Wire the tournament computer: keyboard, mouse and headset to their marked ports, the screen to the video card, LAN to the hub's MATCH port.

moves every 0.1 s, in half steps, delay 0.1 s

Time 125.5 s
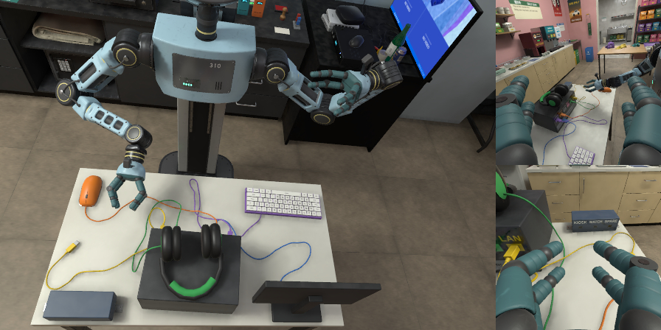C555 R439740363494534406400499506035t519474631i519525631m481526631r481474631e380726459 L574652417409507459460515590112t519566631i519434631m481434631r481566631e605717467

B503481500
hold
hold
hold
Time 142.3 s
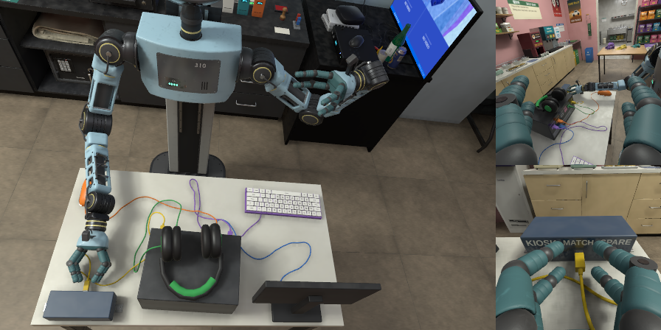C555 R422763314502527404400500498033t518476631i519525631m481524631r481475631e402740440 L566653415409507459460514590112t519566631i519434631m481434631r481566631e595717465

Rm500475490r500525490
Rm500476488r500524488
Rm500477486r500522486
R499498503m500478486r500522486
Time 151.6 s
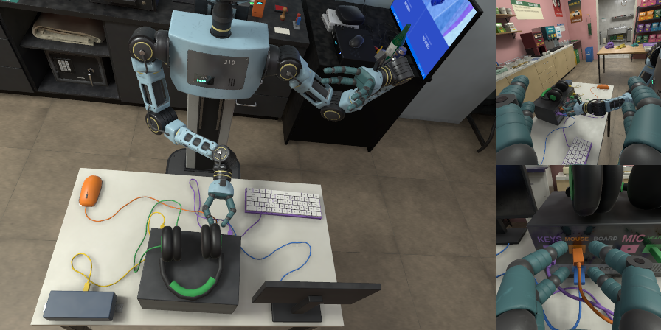C555 R513745356497528404400500503023t518480631i519520631m481520631r481480631e455744455 L588653424409507458460514590112t519566631i519434631m481434631r481566631e618717474

hold
hold
Rr500500501
hold
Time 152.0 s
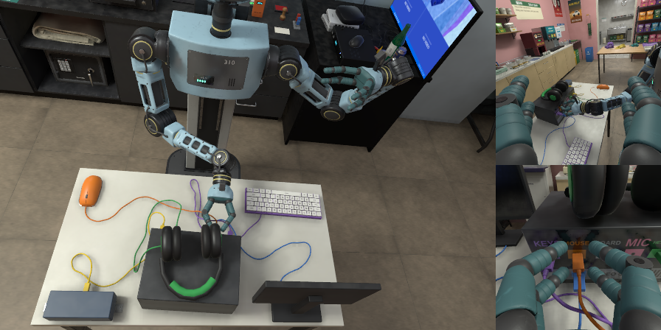C555 R513745353497528404400500503023t518480631i519520631m481520631r481480631e455743452 L588653424409507458460514590112t519566631i519434631m481434631r481566631e618717474

hold
Rt500498500i500503500m500483497r500515498
Rm500475489r500525489
Rt500498500m500476489r500525489
R498498501m500477486r500524487
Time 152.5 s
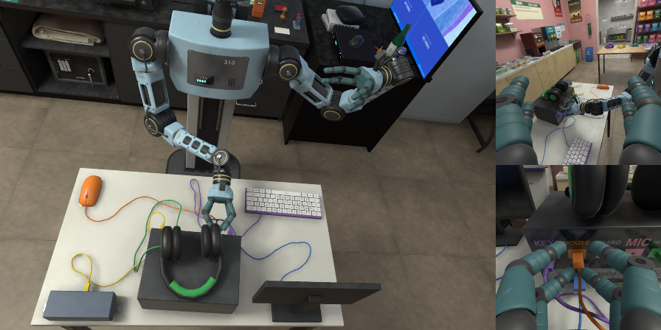C555 R513745353497528404400500503027t518478631i519522631m481508628r481491629e455743452 L588653424409507458460514590112t519566631i519434631m481434631r481566631e618717474

Rm500478486r500523486
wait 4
R499498498
R503498497
R502498493
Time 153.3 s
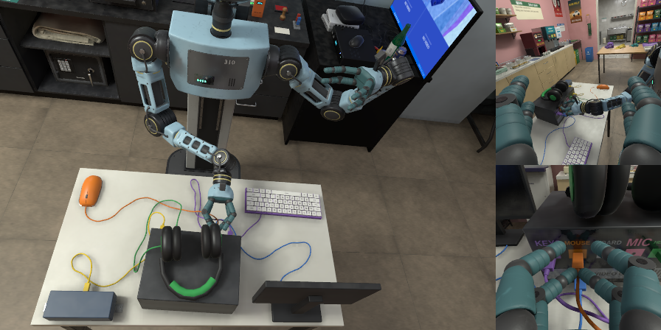C555 R514745353498528404400500503028t518478631i519523631m481507628r481491629e455743452 L588653424409507458460515590112t519566631i519434631m481434631r481566631e618717474

R500500489498500501500
R500500489
R500500489498500501500
hold
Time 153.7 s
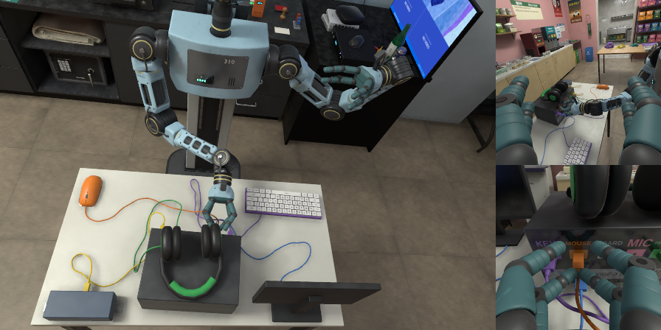C555 R514745353497528404400500503029t518478631i519523631m481508627r481491628e456742452 L588652425409507458460515590112t519566631i519434631m481434631r481566631e618717474

hold
R499500496t500498500i500502500m500498499r500502498
R498500501m500522504r500479503
R497500503t500498500m500525504r500475503
R498498505m500527504r500475503
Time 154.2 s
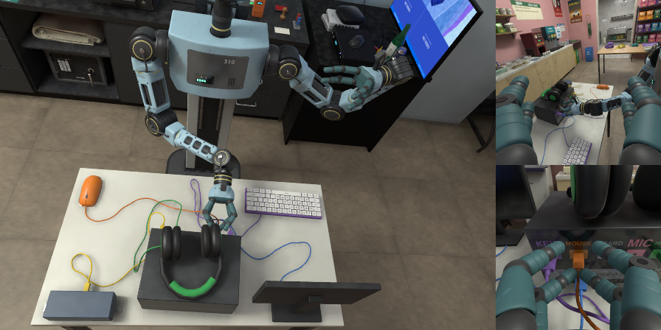C555 R514745353497528404400500503031t518476631i519524631m481510628r481489628e456742452 L588653424409507458460515590112t519566631i519434631m481434631r481566631e618717474

R497492522m500508501r500486501
R500486542m500497500
R500478559m500493500r500496500
R501468568r500499500
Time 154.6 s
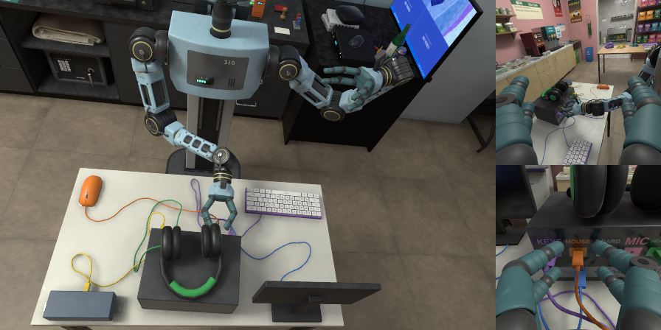C555 R514745356497527404400500503033t518475631i519524631m481530631r481468631e455743454 L588653424409507458460514590112t519566631i519434631m481434631r481566631e618717474

R499452564r500505500e499508526
R500438559500502500500r500508500e504504518
R499426556e510500511
R499420551r500505500e512496498
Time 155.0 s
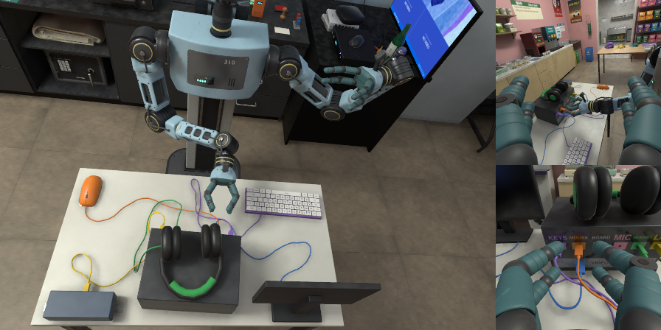C555 R514737367497527404400500503033t518475631i519525631m481526631r481470631e454745459 L588653424409507458460515590112t519566631i519434631m481434631r481566631e618717474

R500428542e511494490
R501442532e506494481
R499464520e504494482
hold
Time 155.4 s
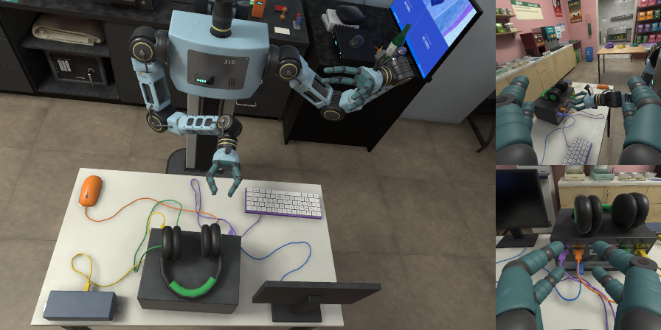C555 R515724375497528404400500503033t518475631i519525631m481525631r481475631e456745458 L588653424409507458460515590112t519566631i519434631m481434631r481566631e618717474

hold
hold
hold
hold
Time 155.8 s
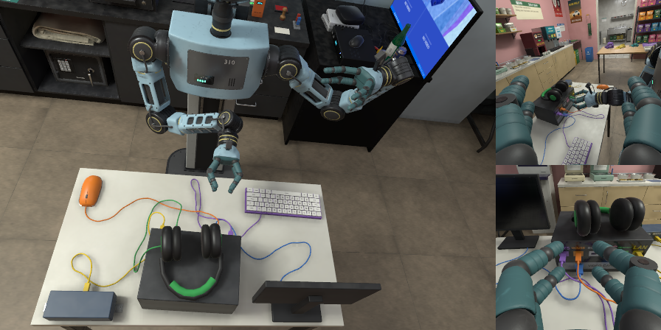C555 R515722376497527404400500503033t518475631i519525631m481525631r481475631e456744457 L588653424409507458460514590112t519566631i519434631m481434631r481566631e618717474

hold
hold
hold
hold
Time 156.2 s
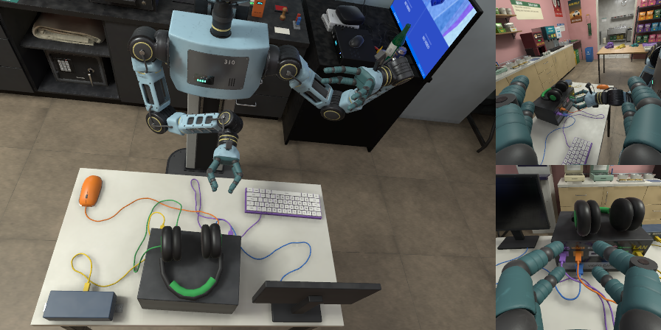C555 R515722376496527404400500504033t518475631i519525631m481525631r481475631e456744457 L588653424409507458460514590112t519566631i519434631m481434631r481566631e618717474

hold
hold
hold
hold
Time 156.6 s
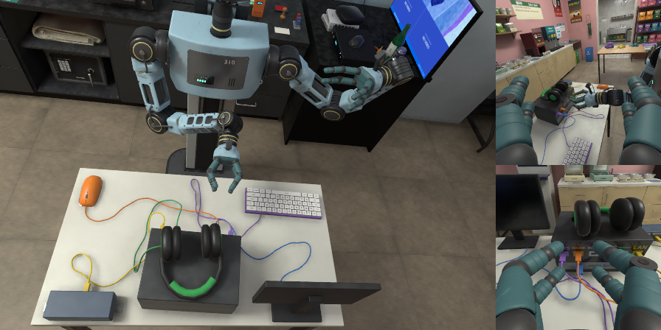C555 R515722376496527404400500504033t518475631i519525631m481525631r481475631e456744457 L588653424409507458460514590112t519566631i519434631m481434631r481566631e618717474

done
